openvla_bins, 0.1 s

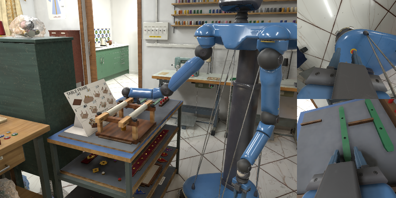R -101 38 1938, 30 40 86, 92 12 -37, 45. L 542 592 1364, 0 95 30, -60 -24 76, 38. Base. Camera 1436, 0 -95 -30

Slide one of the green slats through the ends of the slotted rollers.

128 128 128 128 128 128 17 128 128 128 128 128 128 102 128 128 128
